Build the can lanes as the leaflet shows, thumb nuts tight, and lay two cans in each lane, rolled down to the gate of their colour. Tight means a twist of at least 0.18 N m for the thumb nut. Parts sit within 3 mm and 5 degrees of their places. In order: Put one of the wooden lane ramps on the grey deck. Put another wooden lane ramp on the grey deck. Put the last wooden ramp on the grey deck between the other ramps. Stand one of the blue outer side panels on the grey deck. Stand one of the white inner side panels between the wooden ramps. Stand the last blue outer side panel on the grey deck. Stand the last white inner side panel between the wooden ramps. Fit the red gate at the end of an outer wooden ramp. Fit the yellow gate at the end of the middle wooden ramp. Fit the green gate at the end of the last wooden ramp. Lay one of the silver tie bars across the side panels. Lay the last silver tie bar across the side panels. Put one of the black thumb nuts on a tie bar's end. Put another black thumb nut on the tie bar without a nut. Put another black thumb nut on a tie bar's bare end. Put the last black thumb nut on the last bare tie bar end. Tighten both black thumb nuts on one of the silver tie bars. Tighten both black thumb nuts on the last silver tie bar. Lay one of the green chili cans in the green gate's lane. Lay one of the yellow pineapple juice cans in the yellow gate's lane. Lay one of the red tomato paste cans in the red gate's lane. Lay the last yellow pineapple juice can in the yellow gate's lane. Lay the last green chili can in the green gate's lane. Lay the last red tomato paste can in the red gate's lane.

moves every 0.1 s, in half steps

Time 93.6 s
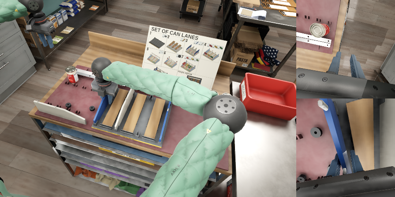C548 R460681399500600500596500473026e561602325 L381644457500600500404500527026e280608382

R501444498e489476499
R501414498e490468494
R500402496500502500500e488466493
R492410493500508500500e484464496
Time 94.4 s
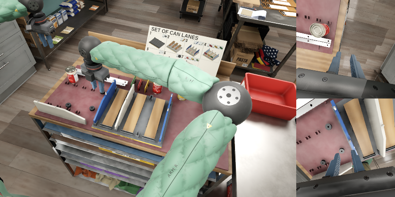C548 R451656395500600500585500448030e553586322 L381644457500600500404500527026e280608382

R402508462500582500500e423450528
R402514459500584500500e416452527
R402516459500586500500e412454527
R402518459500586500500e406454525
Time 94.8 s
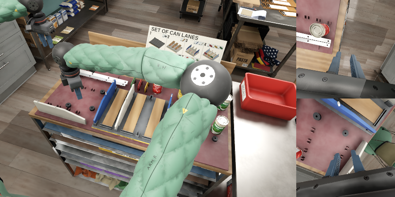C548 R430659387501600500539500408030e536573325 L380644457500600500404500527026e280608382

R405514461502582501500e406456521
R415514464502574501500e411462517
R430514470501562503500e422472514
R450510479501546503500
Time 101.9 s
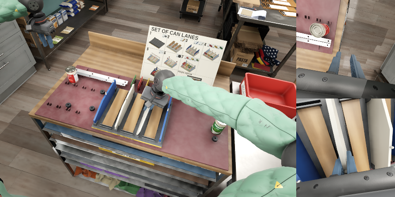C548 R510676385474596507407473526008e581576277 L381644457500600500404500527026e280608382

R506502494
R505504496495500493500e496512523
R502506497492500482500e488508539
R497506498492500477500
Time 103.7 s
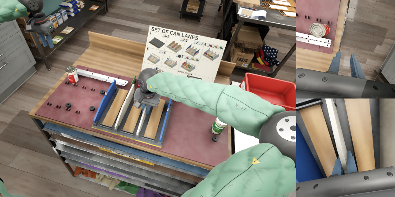C548 R509681385500600499404500527018e573574289 L381644457500600500404500527026e280608382

hold
hold
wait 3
R502496497
hold
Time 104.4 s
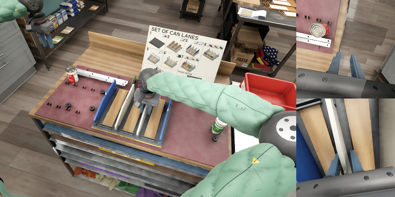C548 R509681385500600499404500527026e574574289 L381644457500600500404500527026e280608382

hold
hold
R501468498
R501436498
R501406498
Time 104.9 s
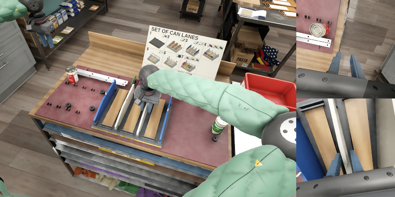C548 R509675385500600499404500527026e574572286 L381644457500600500404500527026e280608382

R499398502e485470485
R496418523
R492450555
R488488592500500500500
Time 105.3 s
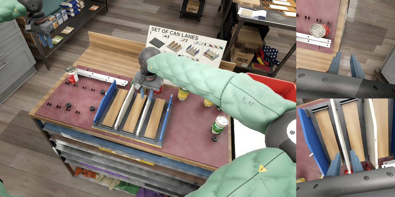C548 R508658391500600499404500527026e570567286 L380644457500600500404500527026e280608382

R485518618
R482538627e444544622
R482544623503500499500
R483544612
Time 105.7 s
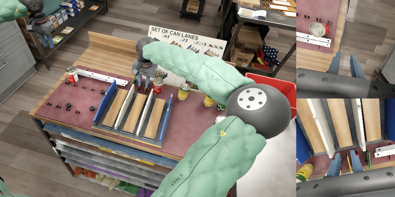C548 R504664417500600499404500527026e559574307 L381644457500600500404500527026e280608382

R485542601
R489534574
R492524551
R498510524
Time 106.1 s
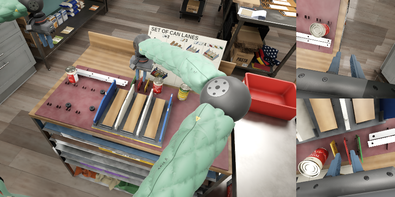C548 R501672434500600499404500527026e551583321 L381644457500600500404500527026e280608382

hold
hold
hold
R501514498
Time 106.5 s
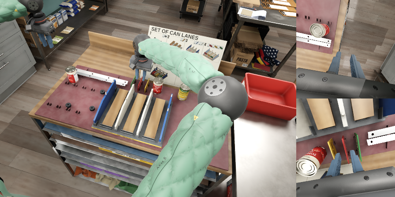C548 R501672435500600500404500527026e551583322 L381644457500600500404500527026e280608381

R501530498
R499536497500502500500
R499528497
R500524496e491520520
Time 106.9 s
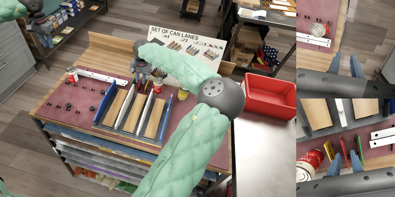C548 R501679435500600500404500528026e551586324 L381644457500600500404500527026e280608382

R500522496
R500512496
hold
hold
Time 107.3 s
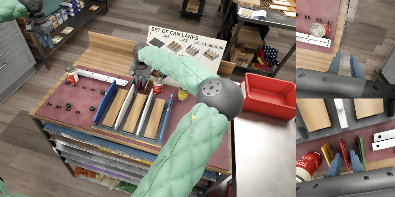C548 R501683435500600500404500528026e551587324 L381644457500600500404500527026e280608382

R501498498500500500474
hold
hold
hold
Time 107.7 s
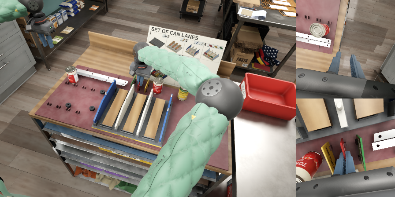C548 R501683435500600500404500528003e551587325 L381644457500600500404500527026e280608382

hold
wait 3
R502468497
R499438493502498501500
R490406481503488502500
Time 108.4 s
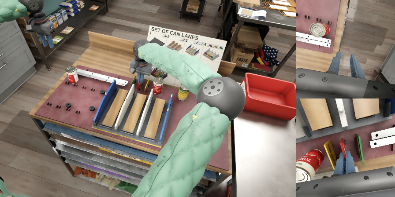C548 R501677435500600500404500528003e551584323 L381644457500600500404500527026e280608382

R481394464503478504500
R474396451502468508500e512474470
R468422443501462510500
R460452432500454512500
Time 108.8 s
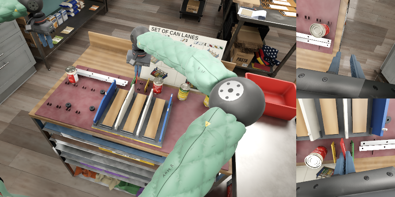C548 R495657426495600502400495506003e555577313 L380644457500600500404500527026e280608382

R453480419499448513500
R444494403499436518500
R436498384498426520500e551542478
R434504376494422519500e544546486
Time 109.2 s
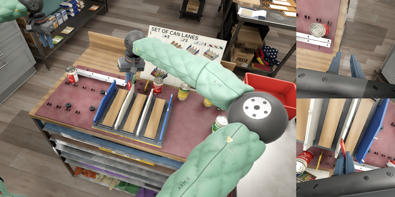C548 R484655406484599497409484462003e566581305 L381644457500600500404500527026e280608382

R432510375492420518500e534552501
R434520376488422518500e525556512
R438524381486424517500e515554522
R445526394486432513500
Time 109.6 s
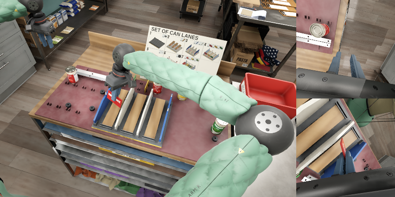C548 R471659381479596479446471421003e573589304 L380644457500600500404500527026e280608382

R455524409488444509500
R469520432490460506500
R480516454493472505500
R489506478
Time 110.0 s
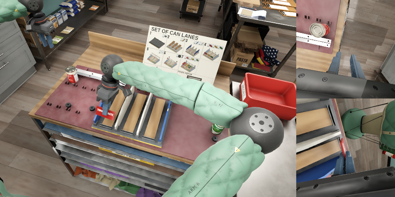C548 R464663366483593467474463411003e573596308 L381644457500600500404500527026e280608382

hold
hold
R502498497500500500500
R502500497
R502516497e497510510
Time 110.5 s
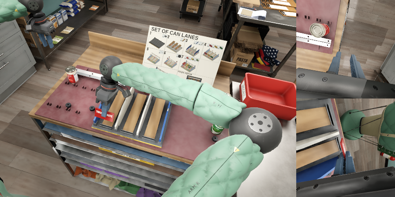C548 R464664365484593466476463410003e573596309 L381644457500600500404500527026e280608382

R501532498e497518514
R501540498e497524517
R501538498
R500534496
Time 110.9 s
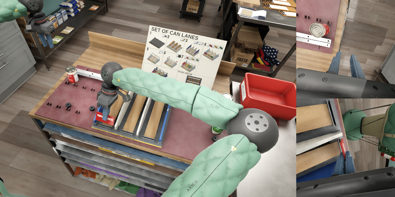C548 R464672366484592466476462411003e573599310 L381644457500600500404500527026e280608382

R500526496
R504514497
R506504497
R505504496499498493500
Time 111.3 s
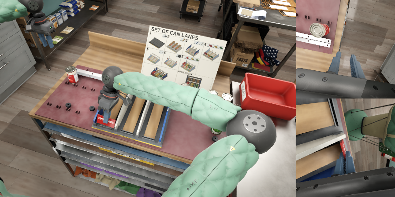C548 R465676365484592466476463410003e574602310 L381644457500600500404500527026e280608382

R499506497496498486500
R497508498497498489500
R498508499
R503506499
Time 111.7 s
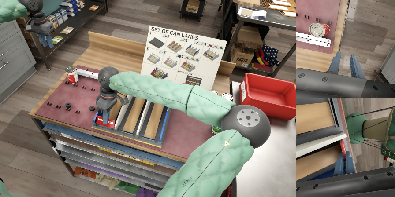C548 R464678365490593464475463411003e571600313 L380644457500600500404500527026e280608382

R503502502503500499500
R501500498514500496500
R497500496527500492500e494470490
R498500495535500490500
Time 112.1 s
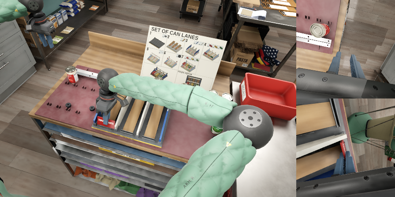C548 R464678365492596472474471408003e571597312 L381644457500600500404500527026e280608382

R499500493535500490500
R499502493533500491500
R499504493533500491500
R499504493522500494500
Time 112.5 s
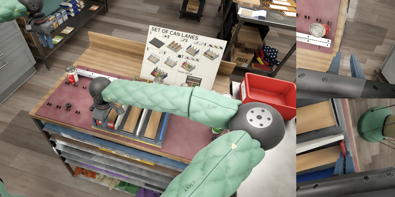C548 R464680364499600497473497404003e570589307 L380644457500600500404500527026e280608382

R500506496
hold
hold
R500500496
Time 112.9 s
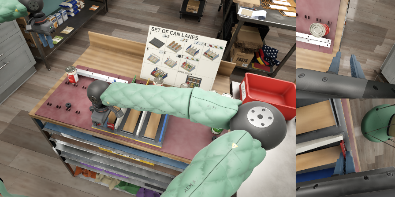C548 R464680364500600500473500404003e570589307 L381644457500600500404500527026e280608382

hold
R500500496500500500517
R500498496
hold
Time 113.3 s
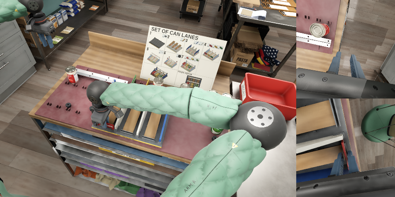C548 R464680364501600500473501404020e570589307 L381644457500600500404500527026e280608382

hold
hold
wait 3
R501470498
R503444499500502500500e497480489
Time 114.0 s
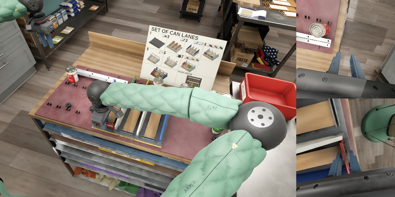C548 R464679364501600500473500404020e570588307 L381644457500600500404500527026e280608382

R508426507500506500500e496472482
R517428519500514500497e497476485
R537438548500534500500e500484488
R556456577500552500500e497490496
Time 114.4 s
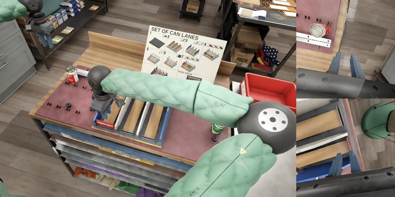C548 R467665369500600500461500408020e570582301 L380644457500600500404500527026e280608382

R568472595500564500500e493496505
R575480604500570500500e488498514
R576486602503570499500e484500521
R578490603503572499500e480502528
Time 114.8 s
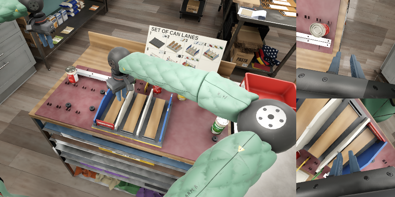C548 R482660391500600499423499437017e569580302 L381644457500600500404500527026e280608382

R576494602501572498500e475506537
R575500604501570498500e473512544
R574506601501568498500e470516550
R573510600503568499500e467520555
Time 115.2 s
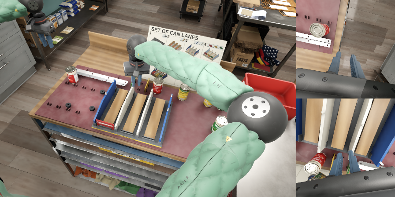C548 R498661413500600499401499483017e564581308 L381644457500600500404500527026e280608382

R567512590503562499500e468524553
R557514575501552498500
R540510552501538498500
R524506534503526499500
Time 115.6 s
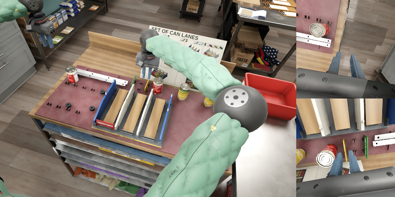C548 R509664430499600499402500522017e559584315 L381644457500600500404500527026e280608382

R513502514
hold
R501498498501500498500
hold
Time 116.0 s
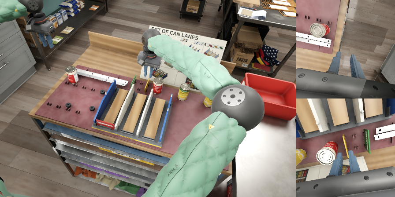C548 R511664432500600500404500527017e559584316 L381644457500600500404500527026e280608381

R499502497
R499520497
R499540497
R501544498
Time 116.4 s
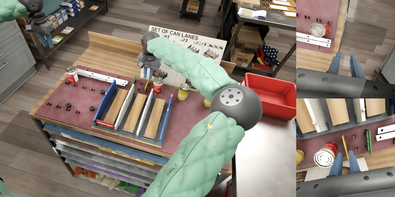C548 R511669433500600500404500527017e559586317 L380644457500600500404500527026e280608382

R502538497
R500530496
R500526496
R499524497e490520522
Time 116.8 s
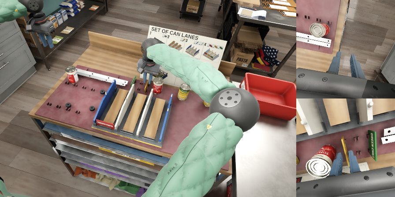C548 R511676432500600500404500527017e560590319 L381644457500600500404500527026e280608382

R501526498
R501526498
R502522497
R500512496
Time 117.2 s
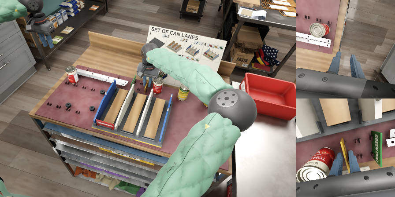C548 R511682433500600500404500527017e560592320 L381644457500600500404500527026e280608382

hold
hold
R501496498500500500483
R501496498
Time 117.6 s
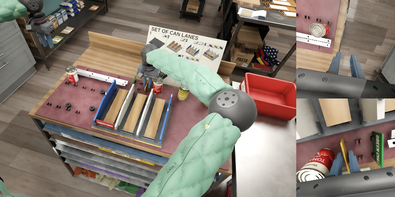C548 R511683432500600500404500527016e560592320 L381644457500600500404500527026e280608381

hold
hold
hold
hold
R502470497
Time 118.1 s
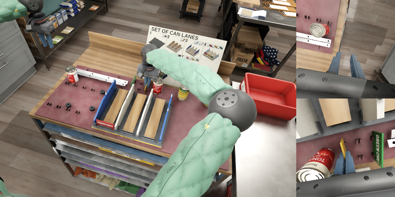C548 R511683432500600500404500527003e560592320 L381644457500600500404500527026e280608382

R500442496
R499420493500498500500
R495418484501492503500
R487428458503474506500e515484474
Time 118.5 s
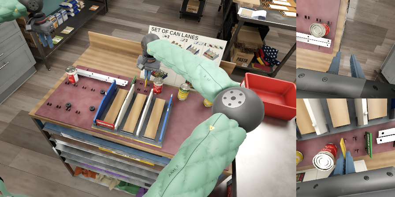C548 R510667430499600501403499522003e560586316 L380644457500600500404500527026e280608381

R476442427503456511500e536492456
R469460403503442515500e551508449
R465470394502436517500
R461476385499430518500
